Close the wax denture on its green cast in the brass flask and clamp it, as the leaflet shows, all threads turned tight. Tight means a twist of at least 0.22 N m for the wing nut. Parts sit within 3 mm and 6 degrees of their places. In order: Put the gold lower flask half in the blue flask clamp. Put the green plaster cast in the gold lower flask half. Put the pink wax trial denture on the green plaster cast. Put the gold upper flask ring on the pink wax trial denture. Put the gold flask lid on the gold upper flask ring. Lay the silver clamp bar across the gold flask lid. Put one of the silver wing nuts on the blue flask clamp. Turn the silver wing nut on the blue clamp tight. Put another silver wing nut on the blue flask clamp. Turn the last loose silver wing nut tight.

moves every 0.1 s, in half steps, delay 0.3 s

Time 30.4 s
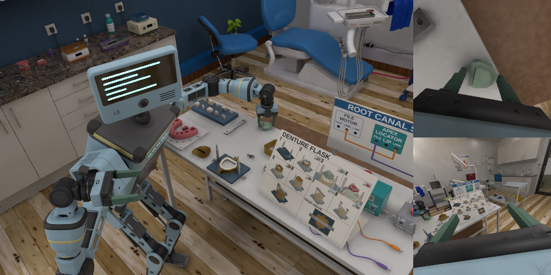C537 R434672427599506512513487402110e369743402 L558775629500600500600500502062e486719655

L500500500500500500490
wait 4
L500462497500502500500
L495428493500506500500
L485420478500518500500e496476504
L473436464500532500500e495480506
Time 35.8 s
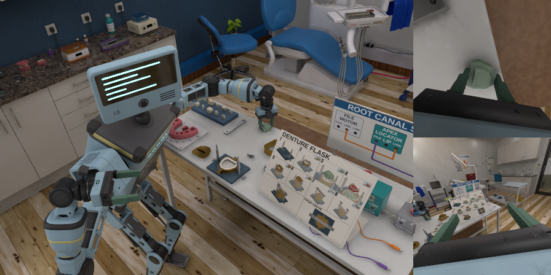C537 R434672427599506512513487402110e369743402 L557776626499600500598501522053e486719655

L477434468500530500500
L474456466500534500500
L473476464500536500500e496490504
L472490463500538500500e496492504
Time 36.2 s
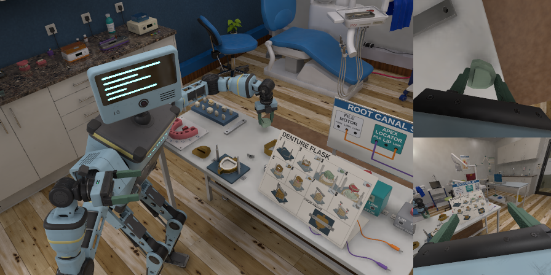C537 R434672427599506512513487402110e369743402 L556765624500600500599500516053e486717656

L473496462500538500500e499496501
L473500462500536500500
L473500462500536500500
L472500463499536501500
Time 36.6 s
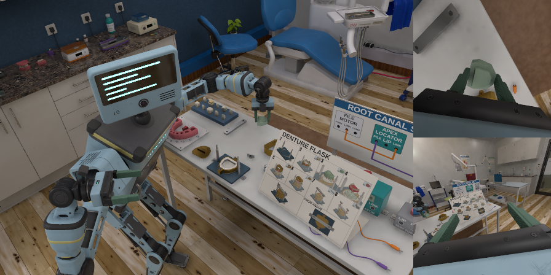C537 R434672427599506512513487402110e369743402 L550758617500600500599500488053e485715657

L472500463499536501500
L473500462500536500500
L473500462500538500500
L473498462500538500500
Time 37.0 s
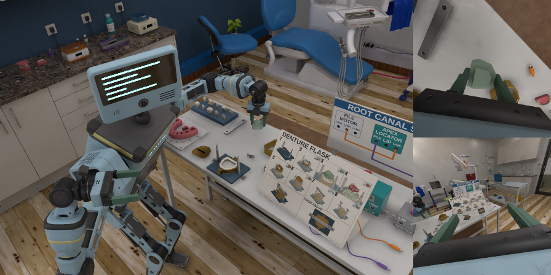C537 R434672427599506512513487402110e369743402 L543758608500600500592500462053e485715657

L473498462500536500500
L472500463500536500500
L472500463500536500500
L473500462500536500500
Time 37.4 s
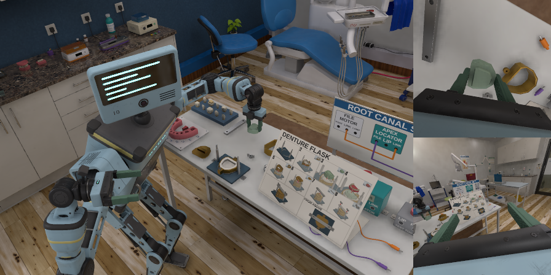C537 R434672427599506512513487402110e369743402 L537758600501600500578500437053e486715656

L473500462501538501500
L472500463500538503500e511496491
L472500463499536501500
L473498462500536500500
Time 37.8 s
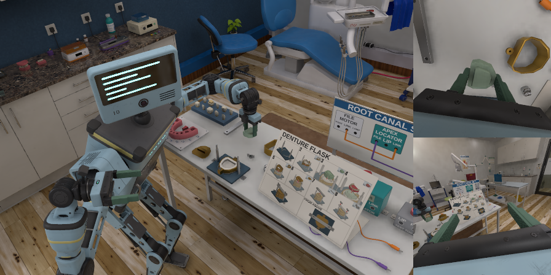C537 R434672427599506512513487402110e369743402 L531758592501600501558500418053e488716654

L471498460500536500500
L473500462500536500500
L473500464500536500500
L472500463499538501500
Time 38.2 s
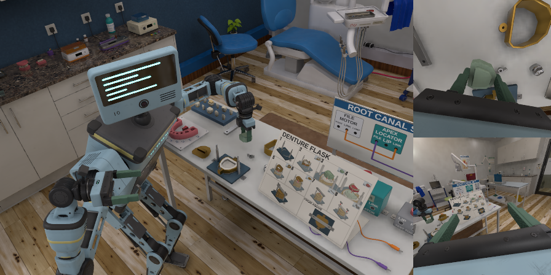C537 R434672427599506512513487402110e369743402 L525758584501600501532500405053e491716651

L470500462499538501500
L473500462500536500500
L473500462500536500500
L472498463500536500500
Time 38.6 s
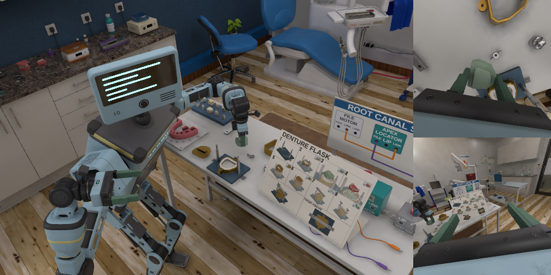C537 R434672427599506512513487402110e369743402 L519758575501600500505500400053e494717647

L472498463500536500500
L473500462500536500500
L471500460499538501500
L470502462499538501500e517498467
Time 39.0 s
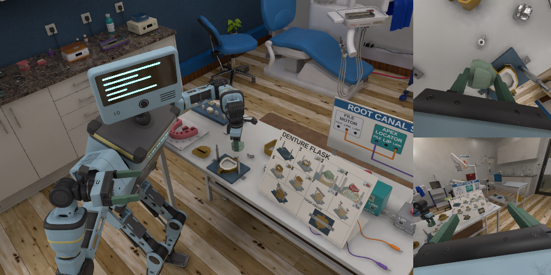C537 R434672427599506512513487402110e369743402 L512758567501600500477500403053e498718641

L472504463500536500500
L473508464500534500500
L474514466499532501500
L479522473499526501500
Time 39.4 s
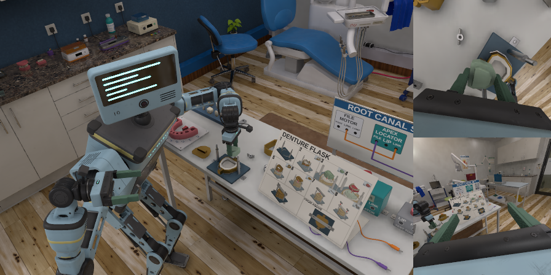C537 R434672427599506512513487402110e369743402 L506759559500600500450500413053e502719634

L485528481500520500500
L493524490
L498514496499504499500
L500508500
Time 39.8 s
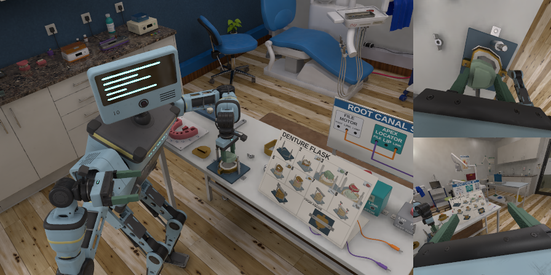C537 R434672427599506512513487402110e369743402 L501762552500600499431499427053e505721628

L501504501500500500500
hold
L500500500
hold
